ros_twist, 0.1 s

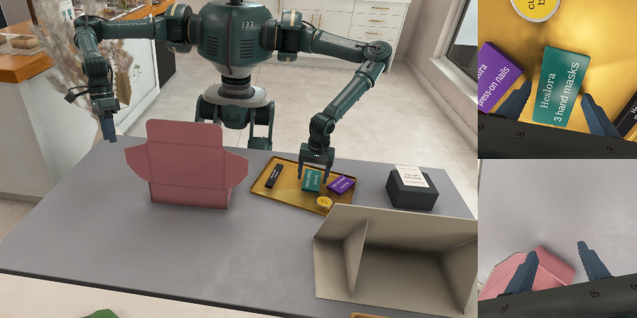R 529 -300 183, 29 17 -94, -66 -67 -33, 60. L 393 346 24, -1 0 -100, -11 -99 0, 75. Base. Camera 1355 222 720, -82 -12 -56, -16 99 3

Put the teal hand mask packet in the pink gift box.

right_twist: {linear: {x: 0.000, y: 0.000, z: 0.000}, angular: {x: 0.00, y: 0.00, z: 0.00}}
right_gripper: {position: 0.060}
left_twist: {linear: {x: -0.001, y: 0.001, z: -0.007}, angular: {x: 0.00, y: 0.00, z: 0.00}}
left_gripper: {position: 0.075}
cmd_vel: {linear: {x: 0.000, y: 0.000}, angular: {z: 0.00}}
